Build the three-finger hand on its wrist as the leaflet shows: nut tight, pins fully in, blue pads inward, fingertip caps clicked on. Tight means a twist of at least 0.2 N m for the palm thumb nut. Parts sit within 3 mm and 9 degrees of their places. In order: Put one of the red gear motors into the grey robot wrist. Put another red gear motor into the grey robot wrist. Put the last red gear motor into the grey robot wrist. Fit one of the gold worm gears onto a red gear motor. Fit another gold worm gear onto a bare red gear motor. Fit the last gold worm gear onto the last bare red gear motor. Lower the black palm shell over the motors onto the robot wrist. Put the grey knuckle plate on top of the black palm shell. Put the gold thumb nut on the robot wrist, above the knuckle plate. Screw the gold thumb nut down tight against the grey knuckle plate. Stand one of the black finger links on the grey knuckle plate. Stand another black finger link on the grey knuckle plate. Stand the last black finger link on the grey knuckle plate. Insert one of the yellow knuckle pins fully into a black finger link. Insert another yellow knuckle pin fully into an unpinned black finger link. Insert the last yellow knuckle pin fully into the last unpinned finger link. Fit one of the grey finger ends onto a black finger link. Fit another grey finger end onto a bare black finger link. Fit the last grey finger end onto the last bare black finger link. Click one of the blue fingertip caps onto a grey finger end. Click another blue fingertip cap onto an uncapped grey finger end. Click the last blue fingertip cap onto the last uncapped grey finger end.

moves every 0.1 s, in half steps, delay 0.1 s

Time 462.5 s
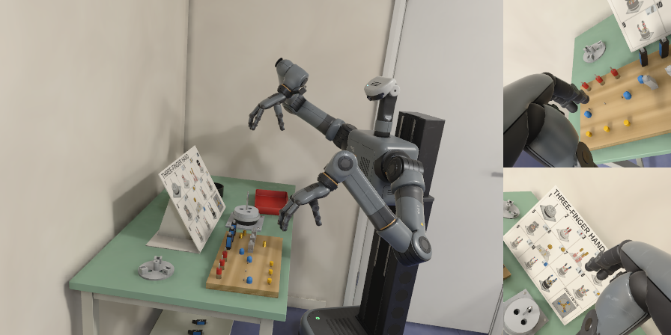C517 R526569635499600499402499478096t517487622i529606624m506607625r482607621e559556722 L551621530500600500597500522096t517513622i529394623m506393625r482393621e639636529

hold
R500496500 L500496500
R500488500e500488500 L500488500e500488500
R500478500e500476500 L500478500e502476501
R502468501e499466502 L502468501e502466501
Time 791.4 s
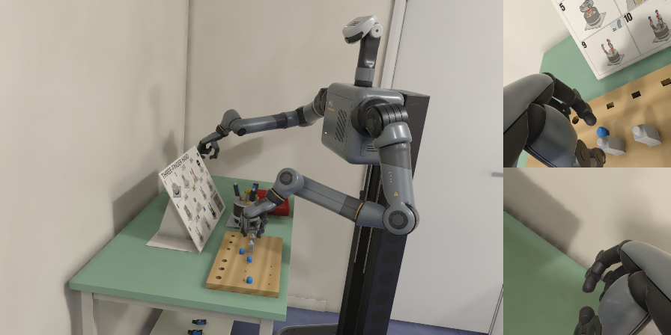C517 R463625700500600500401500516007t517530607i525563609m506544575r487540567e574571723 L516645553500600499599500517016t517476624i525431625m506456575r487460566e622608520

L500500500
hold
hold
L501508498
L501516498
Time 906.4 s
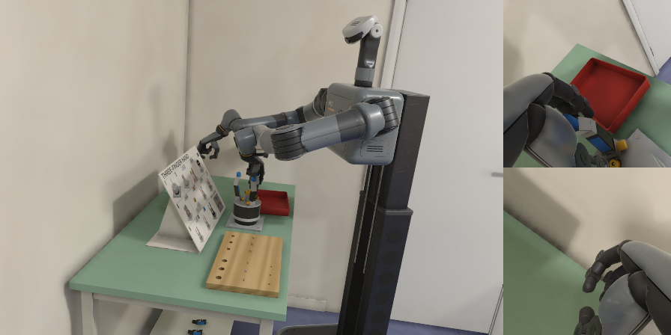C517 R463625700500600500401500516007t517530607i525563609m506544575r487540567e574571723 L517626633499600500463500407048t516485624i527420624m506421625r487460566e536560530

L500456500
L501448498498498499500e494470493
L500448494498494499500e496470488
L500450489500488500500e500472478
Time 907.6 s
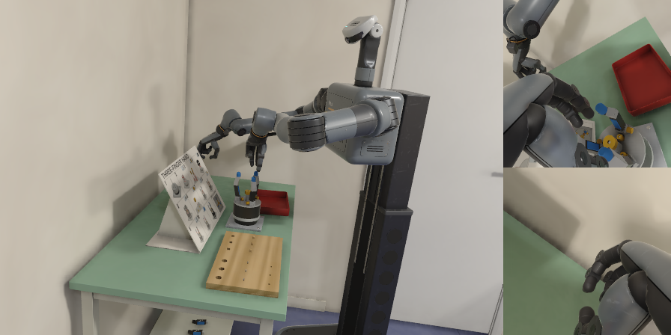C517 R463625700500600500401500516007t517530607i525563609m506544575r487540567e574571723 L517603613500600500534500406048t516485624i527420624m506421625r487460566e548549501

L498482435498430499500
L499482437498434499500
L499488454500452500500
L499494471500470500500
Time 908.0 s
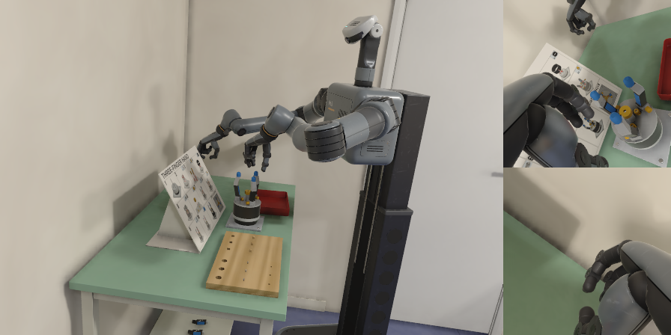C517 R463625700500600500401500516007t517530607i525563609m506544575r487540567e574571723 L517599599500600501574500433048t516485624i527420624m506421625r487460566e557551493

L499496482498478499500
L501494487497482501500e516570509
L500492485499482502500e536638523
L499494480500480500500e542644534
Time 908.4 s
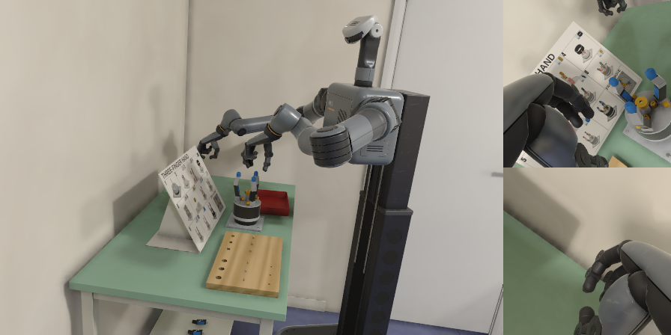C517 R463625700500600500401500516007t517530607i525563609m506544575r487540567e574571723 L517597596499600500584501446048t516485624i527420624m506421625r487460566e561565494

L499498480498484499500e534602533
L500500489498492499500e518550520
hold
hold
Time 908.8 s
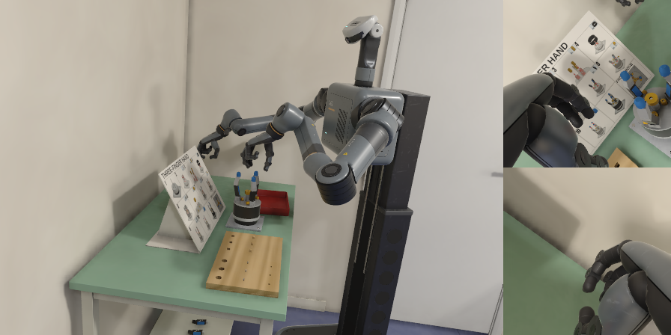C517 R463625700500600500401500516007t517530607i525563609m506544575r487540567e574571723 L517597592500600501589500454048t516485624i527420624m506421625r487460566e566579498

hold
hold
hold
hold
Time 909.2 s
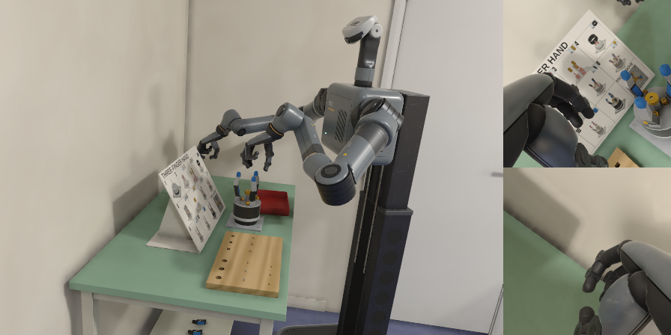C517 R463625700500600500401500516007t517530607i525563609m506544575r487540567e574571723 L517597592500600500589500454048t516485624i527420624m506421625r487460566e566579499

hold
hold
hold
hold
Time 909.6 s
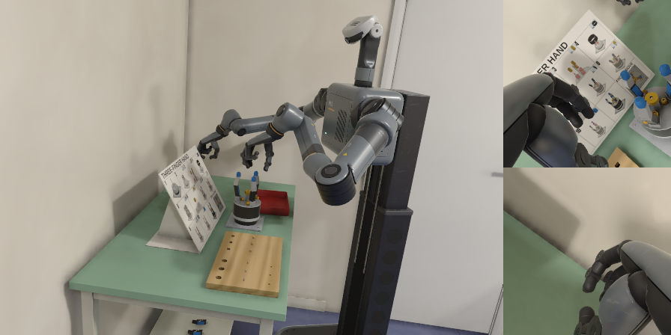C517 R463625700500600500401500516007t517530607i525563609m506544575r487540567e574571723 L517597592500600500589500454048t516485624i527420624m506421625r487460566e566579499

hold
hold
hold
hold
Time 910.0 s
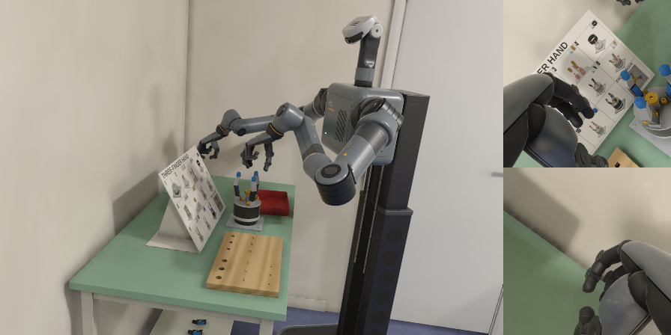C517 R463625700500600500401500516007t517530607i525563609m506544575r487540567e574571723 L517597592500600500589500454048t516485624i527420624m506421625r487460566e566579499

done
